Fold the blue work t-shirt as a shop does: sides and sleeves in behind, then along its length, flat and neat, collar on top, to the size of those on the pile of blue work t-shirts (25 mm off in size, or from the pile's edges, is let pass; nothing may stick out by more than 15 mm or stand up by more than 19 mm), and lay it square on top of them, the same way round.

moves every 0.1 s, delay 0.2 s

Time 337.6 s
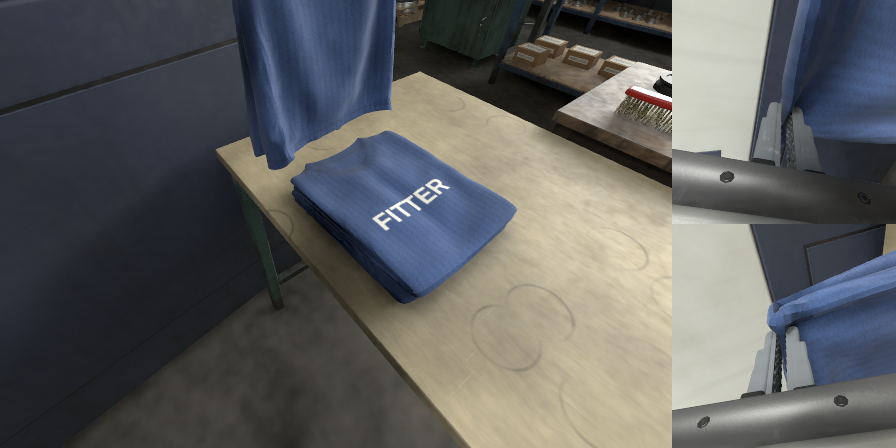C548 R517508404438538568526592471007e578511304 L479508370438538568525592471007e457476287 E500549

R499507521506503505500 L496508525506503505500e496518515
R499511521506504505500 L496510525506504505500e496519515
R499513520506504505500 L496512524507504505500e496520515
R499513518506503504500 L496514522506503505500e496521515
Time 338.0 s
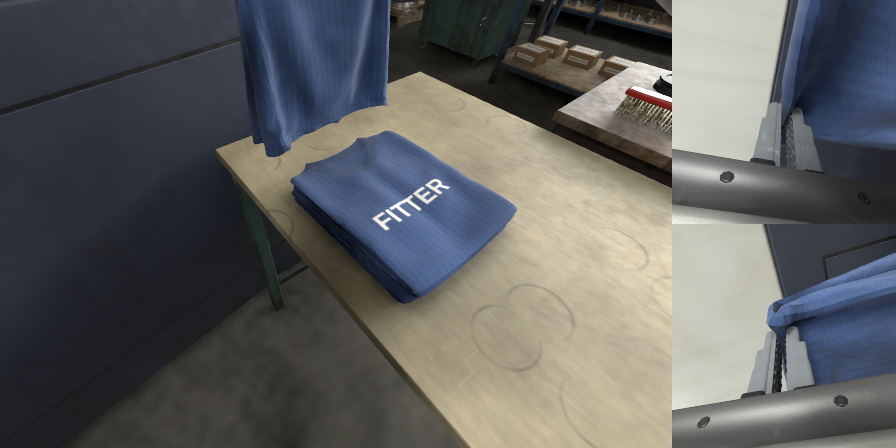C548 R516511414439528574518596478006e572516307 L477511382439528574518596478007e456483294 E500549

R500515516506503504500 L497516519505502504500e497522514
R501516513504502503500 L498515515504502503500e497520511
R501516509502501502500 L499515510503502502500e499515508
R501513503502501501500 L500513504502501501500
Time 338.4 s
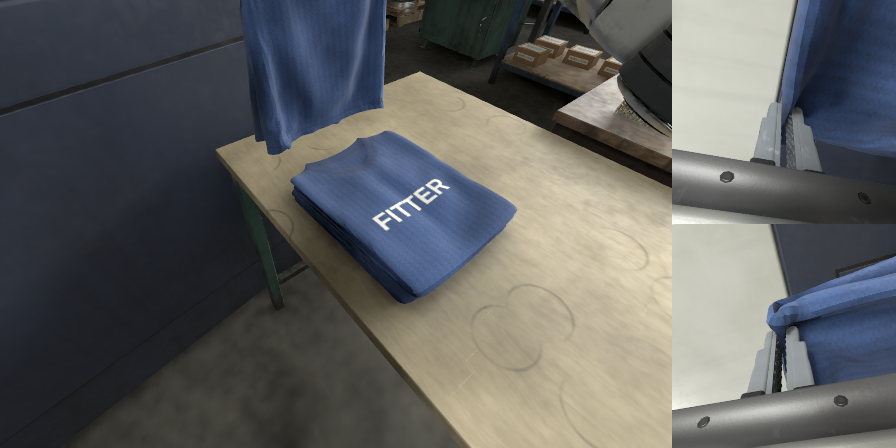C548 R516518421441518579511598486006e565522309 L475518391441518578511598485007e455492301 E500549

R502512500 L502513500
R503512499500500500500 L503512498
R503512498 L503512497
R503510496 L503511496
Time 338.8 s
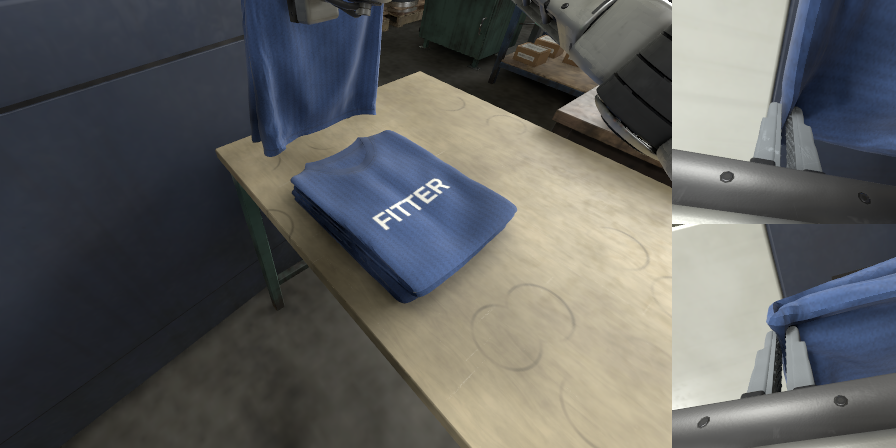C548 R517524423442515580509599488006e564527310 L476524393442516580510599487007e455497303 E500549

R504510495499500500500 L504509495
R504508494 L504508495499500500500
R504506495 L503507495499500499500
R502504497500500499500 L502504497
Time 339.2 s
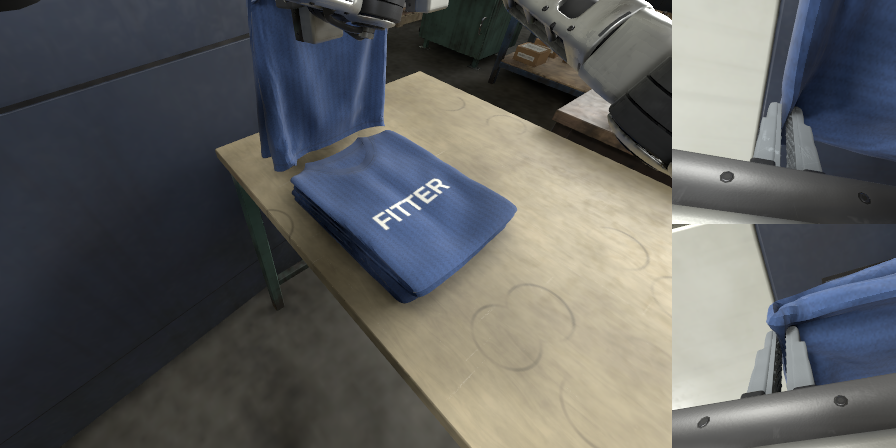C548 R518528421441517579510599487006e568530309 L477528391442516580509599487007e455499304 E500549

hold
R500500500500500500500
hold
hold
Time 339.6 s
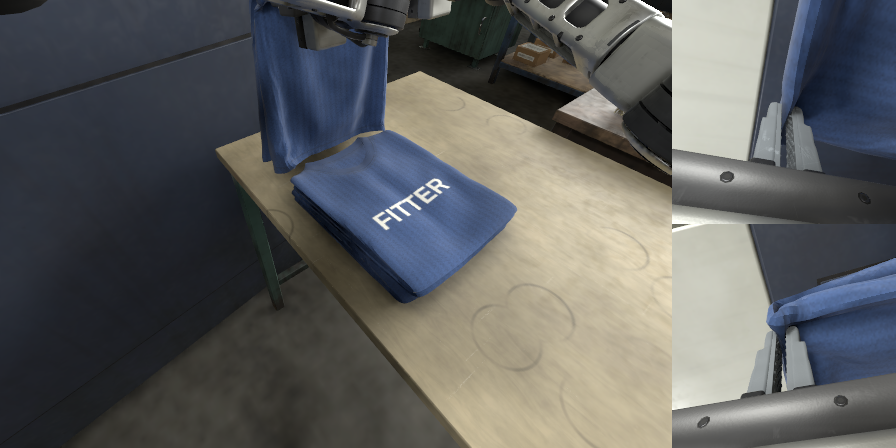C548 R519530420442517579511598486006e572531308 L478530390442517579511599486007e456499304 E500549

hold
hold
L500500499
R501502499 L501502498
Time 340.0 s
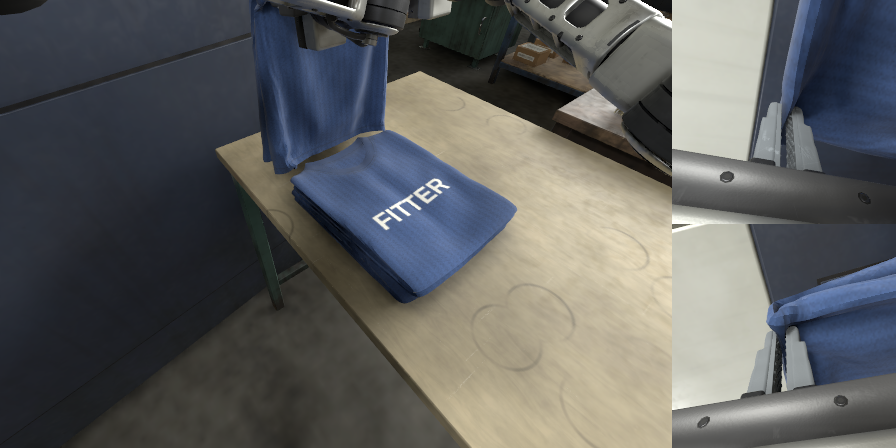C548 R519530420441517579510599486006e572531308 L478530390442517579511598486007e456499304 E500549

R503504497 L502504498
R505506496499500500500 L504506497499500500500
R505506496 L505507495
R504506495499500499500 L505507494
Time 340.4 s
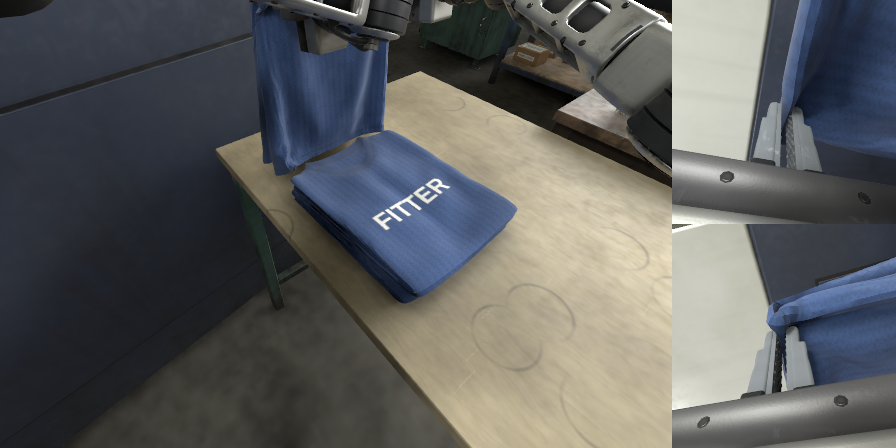C548 R520531419441517579510598486006e573532308 L479531389442517579511598486007e456499304 E500549

R506506494 L506507494499500499500
R507505492499500499500 L507506492
R508506490 L508505489499500499500
R509505488499500499500 L509505488498500499500
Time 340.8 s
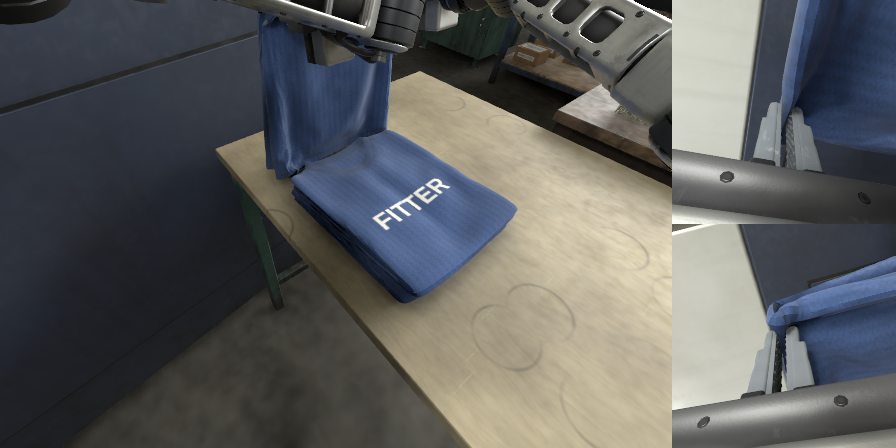C548 R522534417442519579511598484006e577532306 L481534387442519579512598484007e457500304 E500549

R509507487498500498500 L509505488498499498500
R509507486497500498500 L509507487498499498500
R510508486 L509509486497500498500
R510509486498500498500 L510510486497500498500
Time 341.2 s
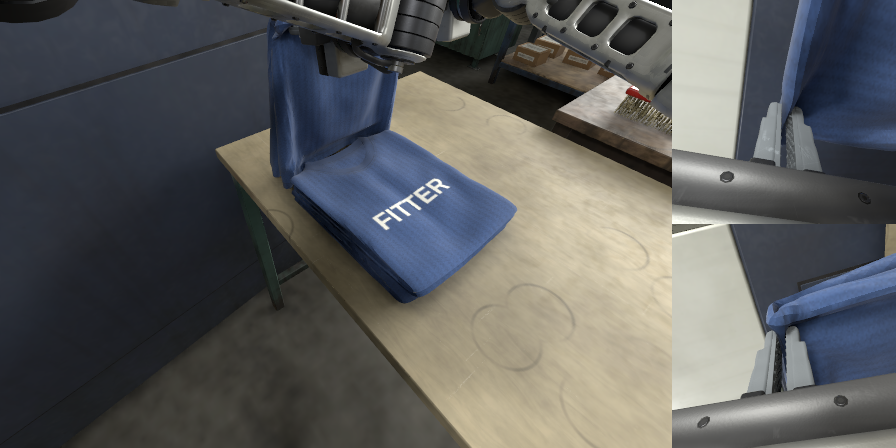C548 R526537412442523578514597482006e586532303 L485537381442523578514597482007e458500304 E500549

R510511486497500498500 L510511486498500498500
R510512486497500498500 L510512486498500498500
R510513486497499498500 L510513486497500498500
R510513486497499498500 L510514486497500498500
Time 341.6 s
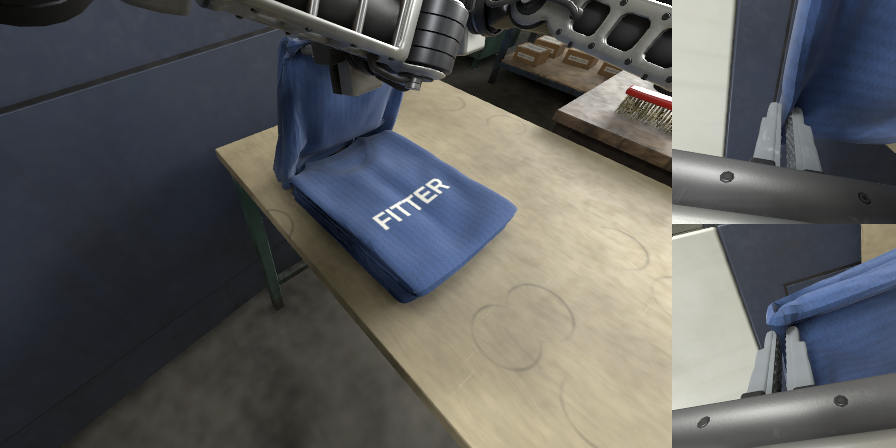C548 R530542405443528578516596478006e594530299 L489542375443528577517596478007e460500303 E500549

R510515487497500498500 L510514486497500498500
R509514487497500498500 L510514487497500498500
R509513486497500498500 L509513487497500498500
R510512487497500498500 L509513486497500498500
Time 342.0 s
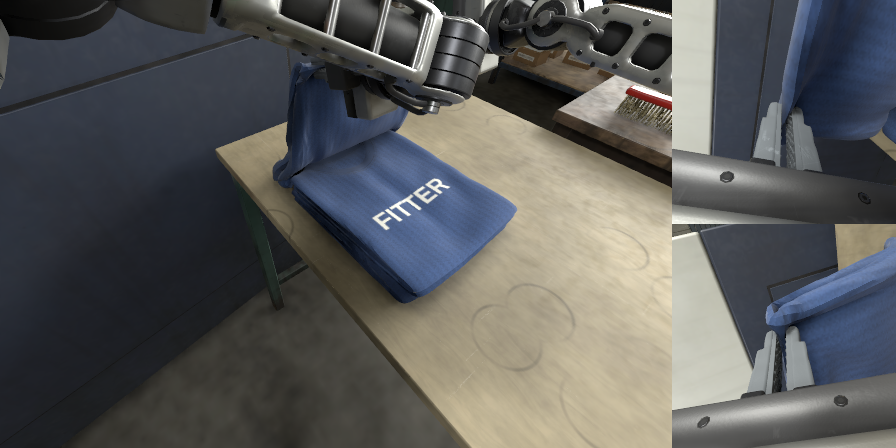C548 R535548399444533576519594474006e600530295 L494548369444533576520594474007e462502304 E500549

R509512487498500498500 L509512487497500498500
R509512488498500498500 L509512488
R508511488498500498500 L509512488498499499500
R508512489498500498500 L508511488498500499500
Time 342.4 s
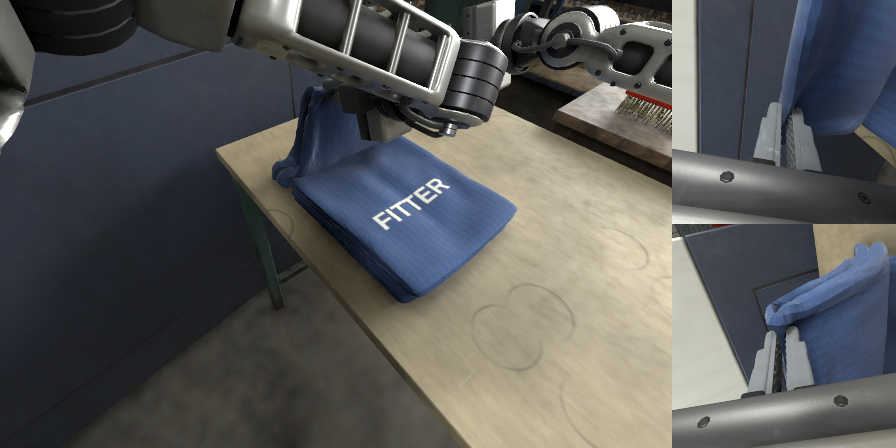C548 R539553393445537575522593470006e605530291 L498553363445538575523593470007e464504304 E500549

R508510490498500499500 L507510490498500498500
R507510490498500499500 L507510490498500498500
R506509490498500499500 L507509491
R506508492 L506508492499500499500
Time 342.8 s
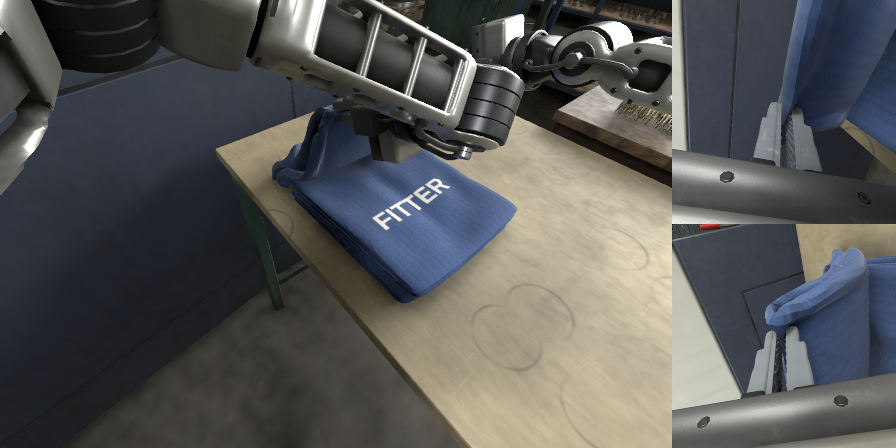C548 R542558389446541574524591467006e609531287 L501558358446541573525591467007e466506304 E500549

R505507493499500499500 L505507493
R504507494 L504507493498500499500
R504506494499500499500 L503506494
L502503497
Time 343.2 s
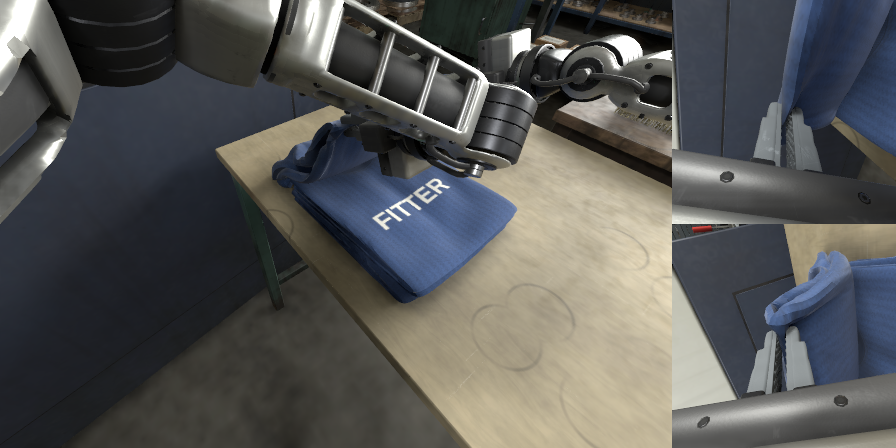C548 R545562385446543573525590466006e611531284 L504562355446543573526590466007e468508304 E500549

hold
R500500500 L500500500
hold
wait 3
R499500501 L499500500 B500500499
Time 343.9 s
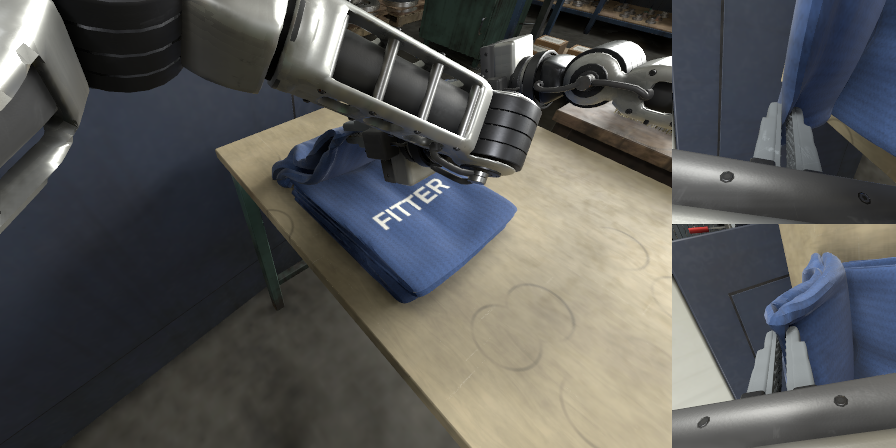C548 R546563384447544573526590465006e612531283 L505563354447544572526590465007e469509304 E500549

R498500501500499500500 B500500497
R498500501 L498500500500499500500 B500500495
R497500501 L497499500 B500500494
R495499501500499500500 L495500500500499500500 B500500492
R492499502 L494500500500499500500 B500500490
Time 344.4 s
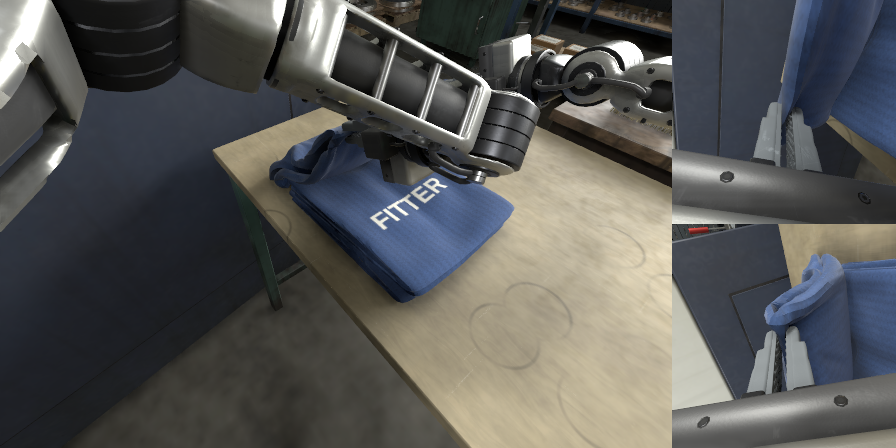C548 R545563384446544572526590465006e612532283 L504563354446544572526590465007e468509304 E500549

R492500502500499500500 L493500500500498500500 B500500488
R490500503500498500500 L491500500500498500500 B500500486
R487500503500497500500 L490500500500498500500 B500500484
R485500503500497500500 L488500500500497500500 B500500483
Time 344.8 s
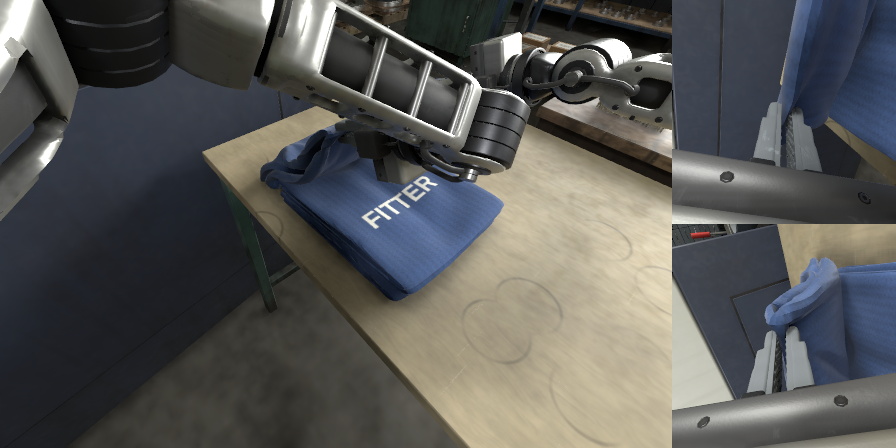C548 R541563385445544571527590466006e610532285 L501563354445544571527590465007e467509304 E500549

R484500504500497500500 L487500500500497500500 B500500482
R482500504500497500500 L485500500500497500500 B500500481
R480500504500497500500 L484500499500496500500 B500500479
R479500504500497500500 L483500499500496500500 B500500478
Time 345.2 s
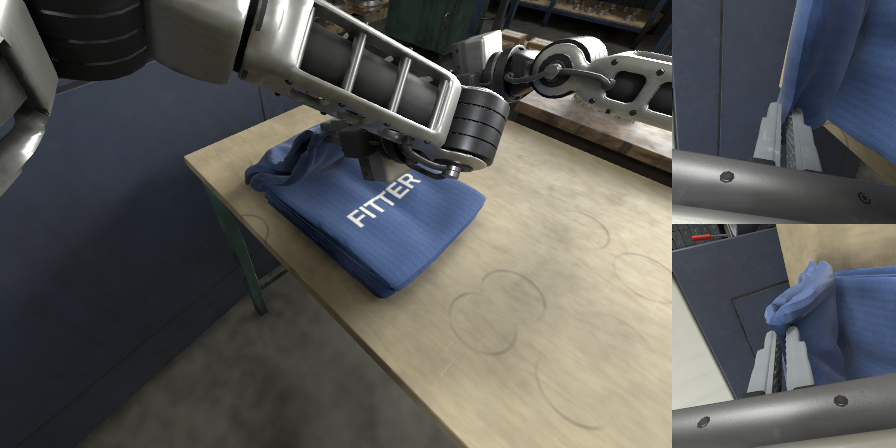C548 R534563387441544568528590467006e606533289 L496563354442544569528590467007e463508305 E500549

R478500504500496500500 L483500499500496500500 B500500478
R476500504500496500500 L481500498500495500500 B500500477
R476499504500496500500 L480500498500495500500 B500500477
R475499503500496500500 L480499498500496500500 B500500477
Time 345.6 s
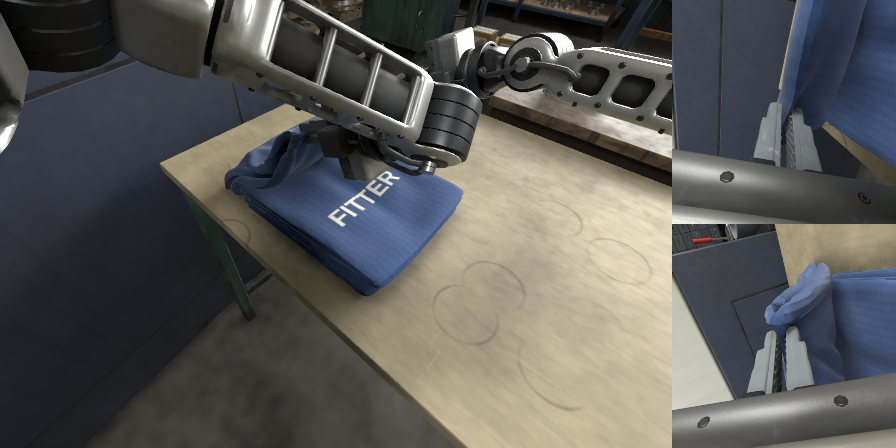C548 R525563389438544565530590468006e601534294 L488563353438544565530590469007e458507306 E500549

R474500502500495500500 L480499497500496500500 B500500476
R474500502500495500500 L480500496500495500500 B500500476
R475500502500496500500 L480500497500495500500 B500500477
R474500501500496500500 L480500496500495500500 B500500478
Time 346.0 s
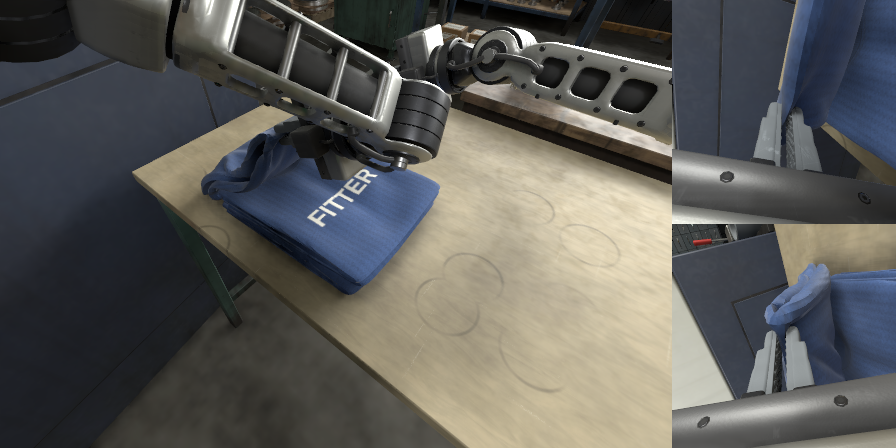C548 R513563390433544560532590471006e593535299 L479563352434544561533590471007e452506306 E500549

R474499501500496500500 L480500496500495500500 B500500478
R475500501500496500500 L480500495499496500500 B500500478
R476500500500496500500 L481500495499496500500 B500500479
R476500499500496500500 L482500495500496500500 B500500481
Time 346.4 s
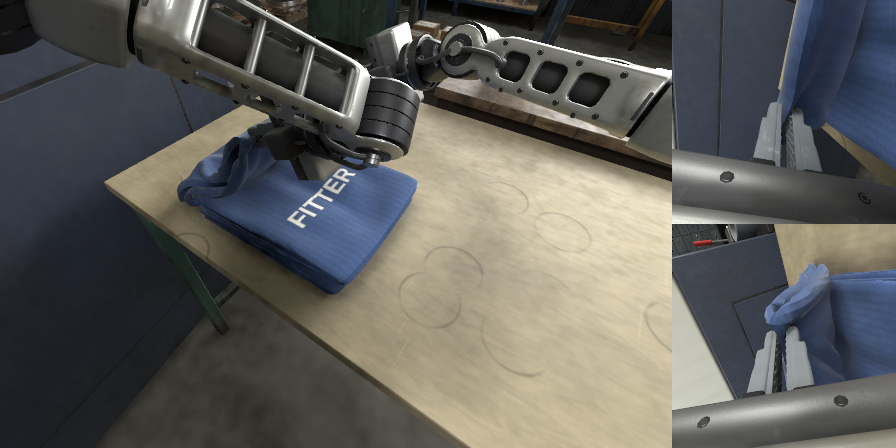C548 R502563391429544556534590473006e585537303 L470563351429544556535590473007e446505307 E500549

R476499500500496500500 L483500495500496500500 B500500482
R478500499500496500500 L483500495500496500500 B500500483
R480500499500496500500 L484500495500496500500 B500500485
R481500499500497500500 L486500496500496500500 B500500487
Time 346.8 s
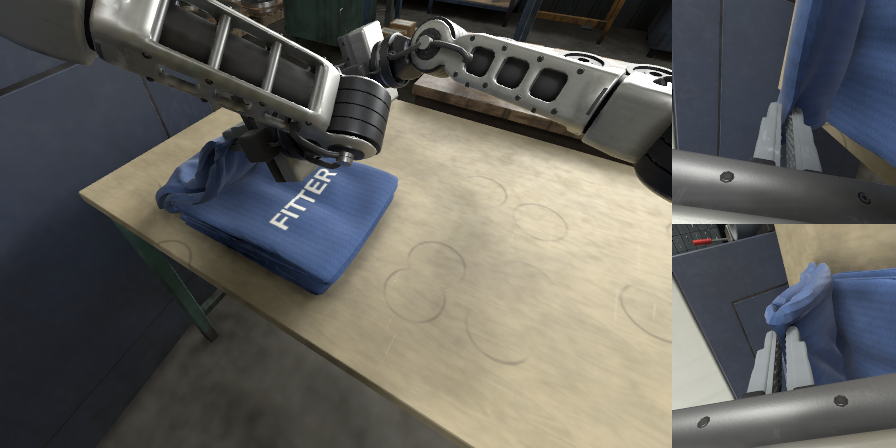C548 R491563390426544551536590475006e577538306 L462563348426544551536590475007e441505306 E500549

R482500498500497500500 L487500496500497500500 B500500488
R485500498 L489500496500497500500 B500500490
R488500499501498500500 L490499496500497500500 B500500492
R489500499501498500500 L492500496 B500500494
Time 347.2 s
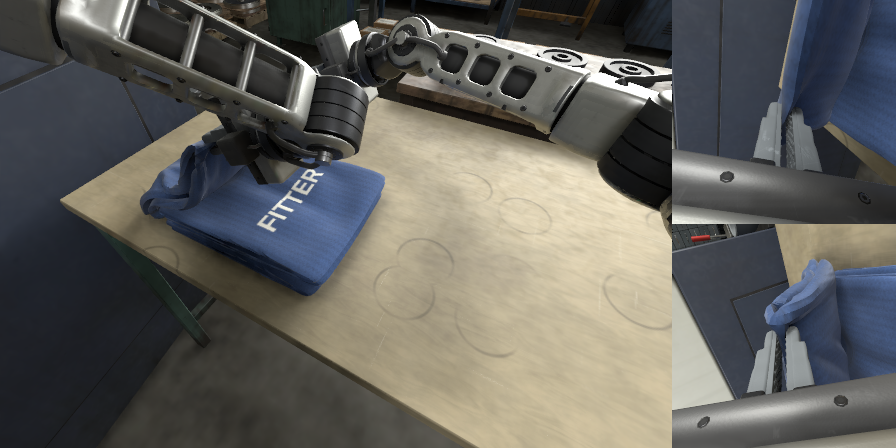C548 R483563390424544547537590477006e571539308 L456563346424544547537590477007e436504306 E500549

R490500499500498500500 L493500497500499500500 B500500496
R492499499 L495500498500498500500 B500500498
R495500499 L496500499
R496500499500499500500 L497500499
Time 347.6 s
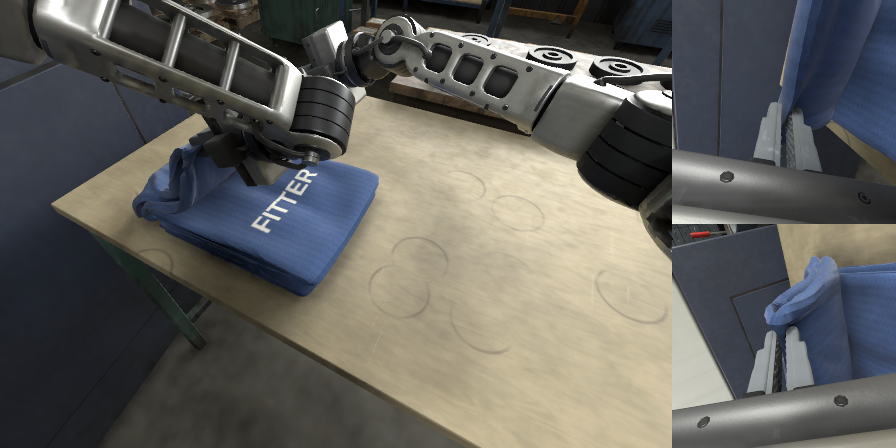C548 R478563389422544545538590478006e567539308 L452563345422544545538590478007e434504306 E500549

hold
R498500500 L498500499
hold
hold
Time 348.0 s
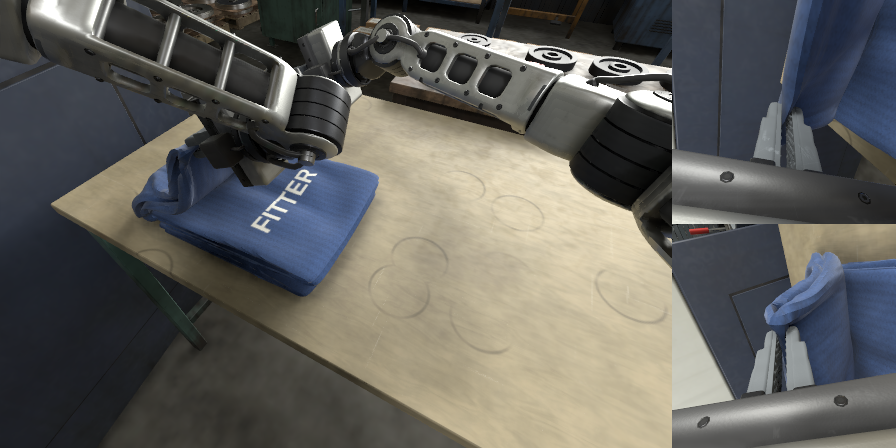C548 R477563389422544544538590479006e565540309 L451563345422544545538590478007e433504306 E500549

hold
R500500500
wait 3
R503502498 L503502498
R505504497500500499500 L505504497e508497500
R507505496 L507505496e511495500
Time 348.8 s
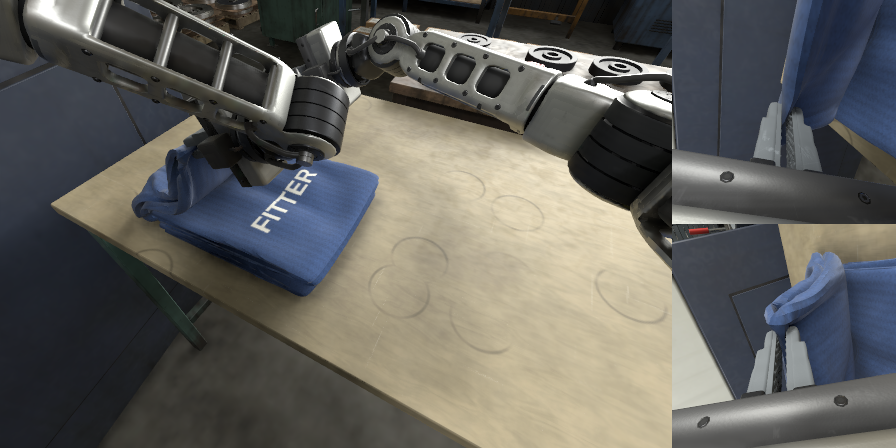C548 R476563389422544544538590479006e565540309 L451563345422544545538590478007e432504306 E500549

R507505495 L508505495e511496500
R508507495499500500500 L508506495499499499500e511498500
R509508495 L509507494e512498500
R510508494499499499500 L510508494e515497500
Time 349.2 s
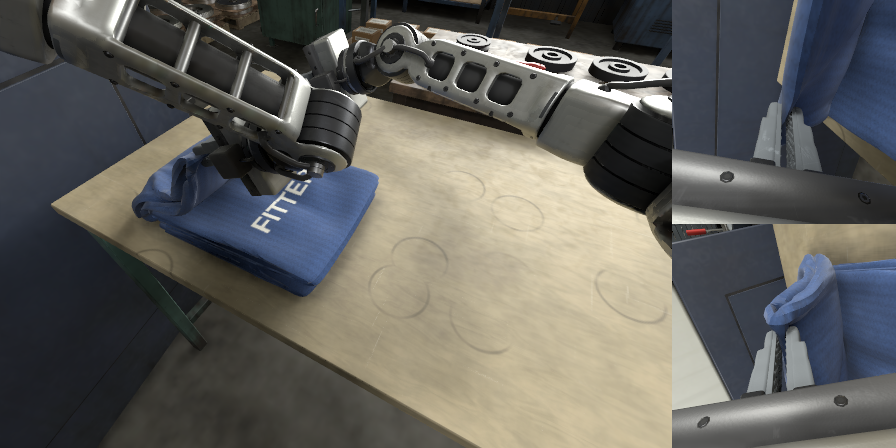C548 R479565387422544544539590478006e569540308 L454565343422544544538590478007e437503306 E500549

R510508494 L511508494500500499500e518495499
R511509494 L511509493e519495498
R512510493500500499500 L512510493e516501500
R512510493 L512511493499500499500e513507502
